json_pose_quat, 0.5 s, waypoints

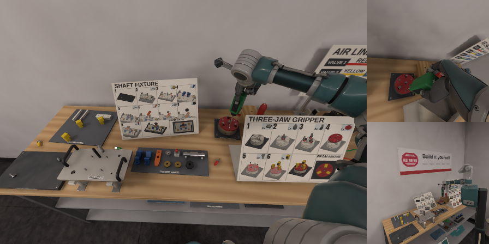R 531 -440 255, 0 -1 -100, 51 -86 0, 36, tips 15 20 124, 23 70 125, 6 70 126, -10 43 56, -22 42 51. Base. Head -20 47. Camera 128 -34 663, 64 -23 -73, -34 -94 0
{"arm": {"position": [0.531, -0.440, 0.255], "rotation": [0.003, 0.965, 0.263, -0.003], "gripper": 0.036, "thumb": [0.015, 0.020, 0.124], "index": [0.023, 0.070, 0.125], "middle": [0.006, 0.070, 0.126], "ring": [-0.010, 0.043, 0.056], "little": [-0.022, 0.042, 0.051]}, "base": [0.000, 0.000, 0.000], "head": [-0.349, 0.820]}

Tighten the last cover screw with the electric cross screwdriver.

{"arm": {"position": [0.530, -0.440, 0.254], "rotation": [0.003, 0.968, 0.252, -0.004], "gripper": 0.020, "thumb": [0.018, 0.060, 0.109], "index": [0.021, 0.051, 0.119], "middle": [0.005, 0.050, 0.117], "little": [-0.021, 0.041, 0.051]}}
